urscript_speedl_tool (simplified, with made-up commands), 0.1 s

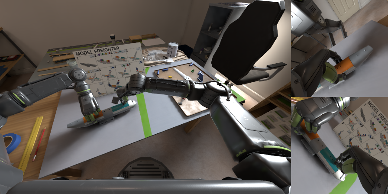R -120 453 348, 0 100 0, -75 0 67, 0, tips 15 47 122, 25 49 125, 5 47 124, -10 44 55, -22 43 50. L -285 472 264, -1 100 -1, -43 0 90, 39, tips 15 -19 124, 24 -73 125, 6 -73 125, -10 -43 56, -22 -42 51. Base. Head 0 49. Camera 537, 0 76 65, 100 0 0

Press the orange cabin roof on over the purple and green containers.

right: speedl(in_tool([0.004, 0.002, 0.014, 0.00, 0.00, 0.00]), a=5)
right: rq_move(255)
right: set_thumb([-0.008, -0.078, 0.030])
right: set_index([0.016, 0.039, 0.020])
right: set_middle([0.000, 0.037, 0.021])
right: set_ring([0.000, 0.000, 0.000])
right: set_little([0.000, 0.000, 0.000])
left: speedl(in_tool([0.004, 0.000, 0.020, 0.00, 0.00, 0.00]), a=5)
left: rq_move(191)
left: set_thumb([0.000, 0.000, 0.000])
left: set_index([0.000, 0.000, 0.000])
left: set_middle([0.000, 0.000, 0.000])
left: set_ring([0.000, 0.000, 0.000])
left: set_little([0.000, 0.000, 0.000])
set_base([0.000, 0.000, 0.00])
set_head([0.00, 0.00])
